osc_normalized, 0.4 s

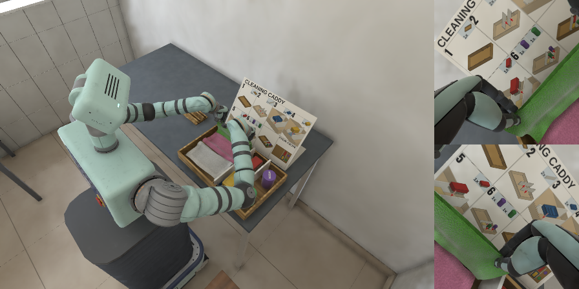R 583 -90 921, 1 0 -100, 100 0 1, 3, tips 12 30 104, 14 46 104, 5 46 105. L 584 84 923, 1 0 -100, -100 0 -1, 2, tips 13 -27 105, 18 -42 105, 2 -42 105. Base. Camera -53 -559 1858, 43 46 -78, 73 -68 0

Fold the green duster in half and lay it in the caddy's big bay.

[-0.168, 0.003, -0.097, 0.009, -0.055, 0.001, 1.00, 0.000, 0.000, 0.000, 0.000, 0.000, 0.000, 0.000, 0.000, 0.000, -0.173, 0.004, -0.103, 0.001, -0.046, 0.001, 0.99, 0.000, 0.000, 0.000, 0.000, 0.000, 0.000, 0.000, 0.000, 0.000, 0.000, 0.000, 0.000]
